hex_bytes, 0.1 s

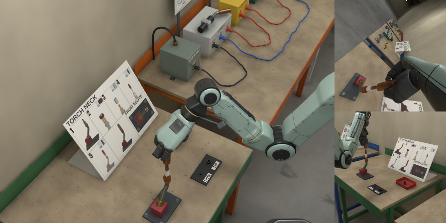R -20 1129 872, -25 95 20, -68 -3 -74, 18, tips 20 37 148, 31 76 150, 8 73 150, -13 52 67. Camera 1434, -1 73 68, 100 2 0

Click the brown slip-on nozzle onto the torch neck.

800800800800800800F87800800800800800800800800800800800800
